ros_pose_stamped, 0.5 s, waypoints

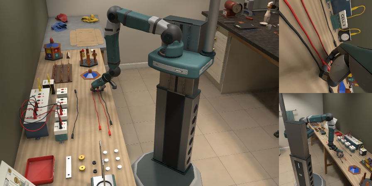R 137 -491 0, -36 -35 -87, 69 -72 0, 0, tips 18 37 105, 19 57 107, 7 43 65. Base. Camera 1353 645 947, -72 -47 -50, -55 83 1
pose: {position: {x: 0.1371, y: -0.4912, z: -0.0003}, orientation: {x: 0.897, y: 0.360, z: -0.238, w: 0.097}}
gripper: {position: 0.0000}
thumb: {thumb_x: 0.0181, thumb_y: 0.0373, thumb_z: 0.1046}
index: {index_x: 0.0185, index_y: 0.0570, index_z: 0.1071}
middle: {middle_x: 0.0067, middle_y: 0.0434, middle_z: 0.0648}
base: {forward: 0.0000, left: 0.0000, turn_left: 0.000}

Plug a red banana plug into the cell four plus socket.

pose: {position: {x: 0.1734, y: -0.4815, z: 0.0626}, orientation: {x: 0.936, y: 0.292, z: -0.155, w: 0.124}}
thumb: {thumb_x: 0.0191, thumb_y: 0.0472, thumb_z: 0.0999}
index: {index_x: 0.0205, index_y: 0.0450, index_z: 0.1014}
middle: {middle_x: 0.0067, middle_y: 0.0452, middle_z: 0.0616}
base: {forward: -0.0001, left: 0.0000, turn_left: 0.000}
